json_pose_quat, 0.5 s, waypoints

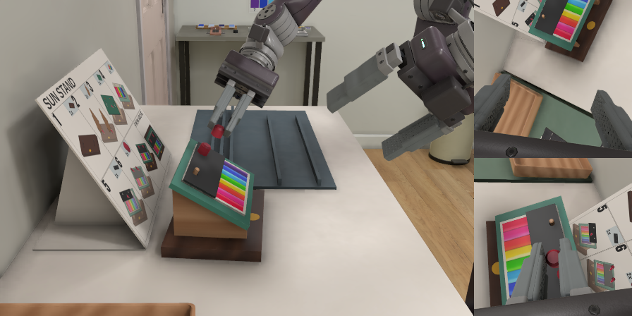R 649 60 174, 60 51 -62, 80 -40 44, 18. L 547 329 253, 54 -53 -66, -77 2 -64, 94. Base. Camera 861 832 443, -27 -88 -38, -96 29 1
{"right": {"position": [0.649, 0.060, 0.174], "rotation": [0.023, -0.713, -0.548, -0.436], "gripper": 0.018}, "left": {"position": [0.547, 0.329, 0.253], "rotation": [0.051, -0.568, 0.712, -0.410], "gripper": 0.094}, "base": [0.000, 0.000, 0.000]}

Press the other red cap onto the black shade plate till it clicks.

{"right": {"position": [0.675, 0.098, 0.157], "rotation": [0.012, -0.675, -0.589, -0.445], "gripper": 0.000}, "left": {"rotation": [0.051, -0.567, 0.712, -0.411]}}
